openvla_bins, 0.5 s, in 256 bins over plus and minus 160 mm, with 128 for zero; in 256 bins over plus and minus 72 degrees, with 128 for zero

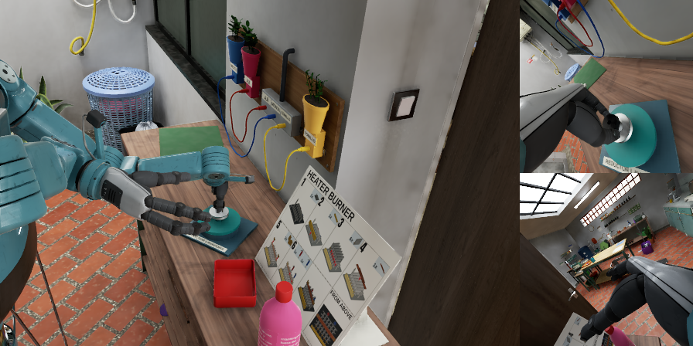R -106 38 722, 89 5 46, 36 54 -76, 96, tips 15 -12 123, 21 106 124, 4 106 125. L -115 84 1290, -5 84 54, 14 54 -83, 15, tips 14 -25 124, 15 -66 125, 7 -45 63. Base. Camera 877, 5 -84 -54

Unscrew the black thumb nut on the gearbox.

128 128 128 128 128 128 255 128 128 128 128 128 128 128 128 128 128 128 128 129 125 125 0 127 137 130 127 120 131 128 128 128 128 128 128
